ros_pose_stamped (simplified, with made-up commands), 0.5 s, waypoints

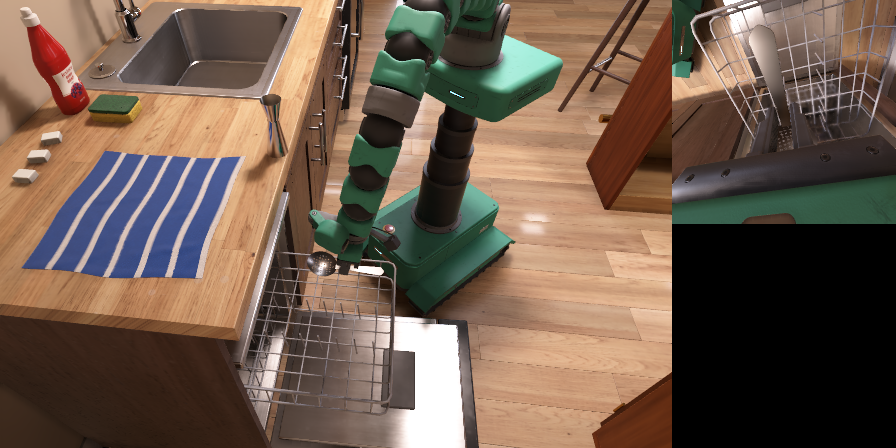R 637 217 681, 9 -11 -99, 71 71 -1, 17. Camera 1003 668 1477, -40 -53 -75, -79 62 -1
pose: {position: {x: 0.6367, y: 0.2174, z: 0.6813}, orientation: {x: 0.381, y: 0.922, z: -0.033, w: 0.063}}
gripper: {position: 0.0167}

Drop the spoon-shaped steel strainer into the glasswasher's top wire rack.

pose: {position: {x: 0.6636, y: 0.2432, z: 0.5048}, orientation: {x: 0.381, y: 0.922, z: -0.027, w: 0.067}}
gripper: {position: 0.0002}
